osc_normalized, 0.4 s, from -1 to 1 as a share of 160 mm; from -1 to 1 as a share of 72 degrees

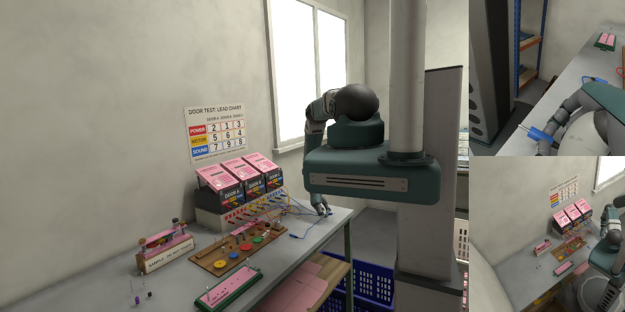R 235 -347 20, -52 0 -85, 7 100 -5, 0, tips 18 36 106, 19 55 108, 6 45 62. Camera -76 733 527, 58 -79 -18, -81 -57 -10

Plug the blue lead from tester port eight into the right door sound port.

[0.283, -0.014, 0.310, -0.207, 0.036, -0.115, 1.00, 0.000, 0.000, 0.000, 0.000, 0.000, 0.000, 0.000, 0.000, 0.000]
